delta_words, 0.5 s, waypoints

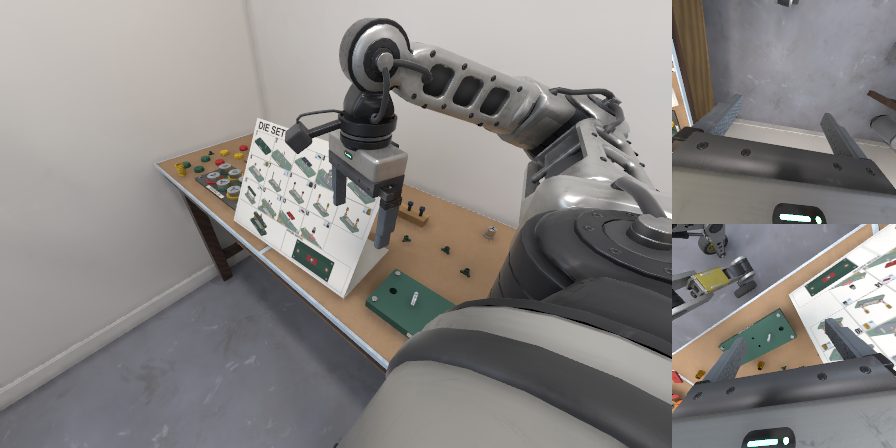R 35 243 306, -1 100 -1, -49 0 87, 108. L -424 119 66, 0 100 0, -70 0 -72, 110. Base. Head -46 40. Camera 1263, 0 64 76, 100 0 0

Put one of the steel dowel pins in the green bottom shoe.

R right 143 down 16 away 49 cw 21 tipleft 2 close 82 L right 0 B500500500 E500500
